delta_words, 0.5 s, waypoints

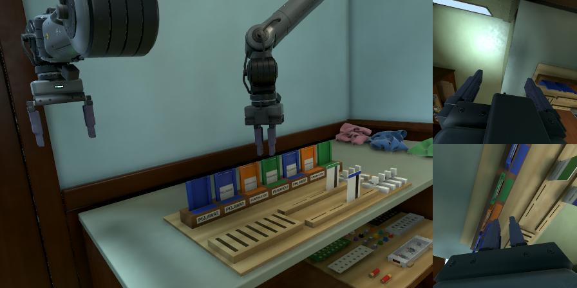R 117 196 818, -1 100 1, 94 1 -35, 22. L -340 90 677, 0 100 0, 82 0 57, 94. Base. Camera 349, -2 20 98, 100 9 0

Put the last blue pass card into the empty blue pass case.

R right 88 down 2 near 32 ccw 62 L right 0 B500500500
